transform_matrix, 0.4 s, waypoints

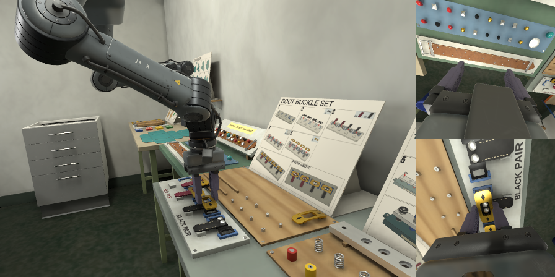R 218 -322 847, 0 0 -100, -100 1 0, 33. L 350 303 1002, 0 0 -100, 0 -100 0, 94. Base. Camera 28 -943 1130, 31 93 -20, 94 -33 -7
right matrix: -0.011 -1.000 0.000 0.218 -1.000 0.011 -0.001 -0.322 0.001 0.000 -1.000 0.847; gripper: 0.033
left matrix: 1.000 0.000 0.000 0.350 0.000 -1.000 0.000 0.303 0.000 0.000 -1.000 1.002; gripper: 0.094
base: 0.000 0.000 0.000

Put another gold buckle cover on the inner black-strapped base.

right matrix: 0.001 -1.000 0.000 0.218 -1.000 -0.001 0.000 -0.322 0.000 0.000 -1.000 0.839; gripper: 0.022
left matrix: 1.000 0.001 0.000 0.351 0.001 -1.000 0.000 0.303 0.000 0.000 -1.000 1.003
